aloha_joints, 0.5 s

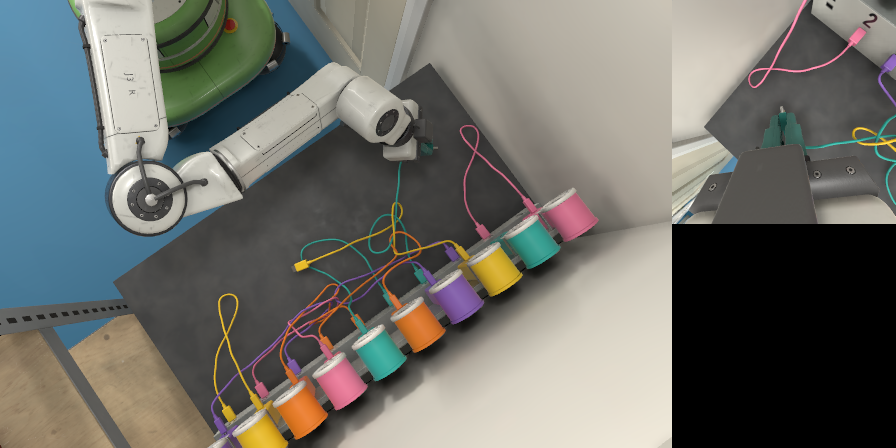R joints 37 79 -115 127 43 -58 53, 772 224 95, 30 37 -88, 78 -63 0, 10. Torso joints 440. Base. Camera 877 -49 1124, -8 6 -100, 58 81 0
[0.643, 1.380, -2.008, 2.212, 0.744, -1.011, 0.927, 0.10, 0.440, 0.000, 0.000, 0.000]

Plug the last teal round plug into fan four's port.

[0.560, 1.311, -1.923, 2.158, 0.680, -1.261, 1.278, 0.00, 0.440, 0.000, 0.000, 0.000]
